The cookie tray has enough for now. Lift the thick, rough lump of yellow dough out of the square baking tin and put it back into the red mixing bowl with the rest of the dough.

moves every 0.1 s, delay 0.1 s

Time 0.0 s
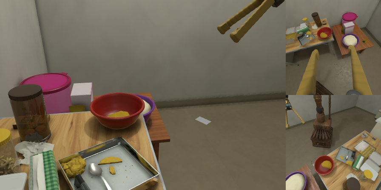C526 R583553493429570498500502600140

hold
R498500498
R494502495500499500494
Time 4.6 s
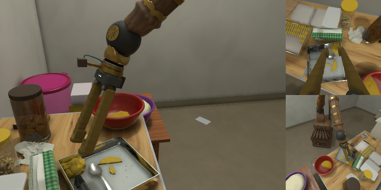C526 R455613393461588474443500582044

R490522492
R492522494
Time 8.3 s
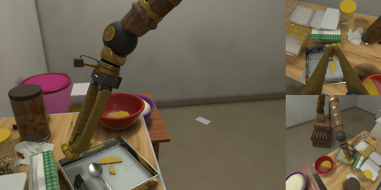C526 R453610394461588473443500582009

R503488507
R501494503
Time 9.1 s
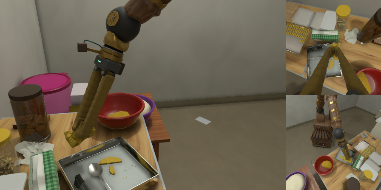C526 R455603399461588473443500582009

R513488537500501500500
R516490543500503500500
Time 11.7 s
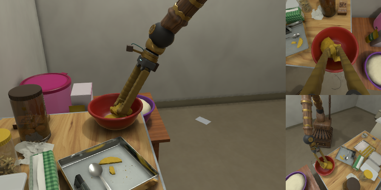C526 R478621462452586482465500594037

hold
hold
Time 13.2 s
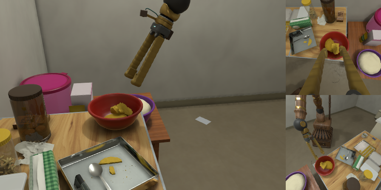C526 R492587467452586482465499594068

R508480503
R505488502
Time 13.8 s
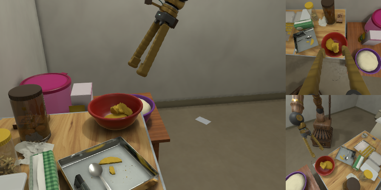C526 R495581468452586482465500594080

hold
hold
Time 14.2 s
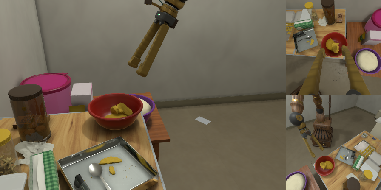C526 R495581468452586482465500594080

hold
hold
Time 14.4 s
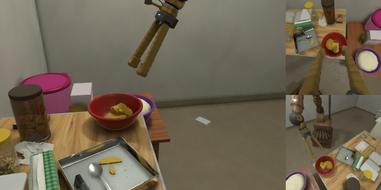C526 R495581468452586482465500594080

done
